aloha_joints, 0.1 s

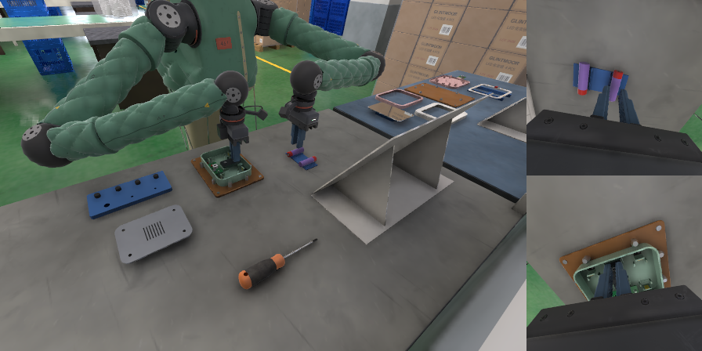R joints 37 61 -38 134 74 -107 166, 550 -313 41, 0 0 -100, 96 -29 0, 8. L joints 76 18 -81 109 78 -98 -11, 635 -121 52, 0 0 -100, -98 18 0, 17. Torso joints 574. Camera 1042 -679 473, -54 54 -64, 69 72 3
[1.321, 0.319, -1.414, 1.907, 1.359, -1.713, -0.195, 0.16, 0.645, 1.064, -0.665, 2.332, 1.293, -1.869, 2.896, 0.07, 0.574]

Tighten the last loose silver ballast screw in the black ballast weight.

[1.321, 0.319, -1.414, 1.907, 1.359, -1.713, -0.195, 0.16, 0.644, 1.065, -0.664, 2.332, 1.295, -1.868, 2.895, 0.21, 0.574]
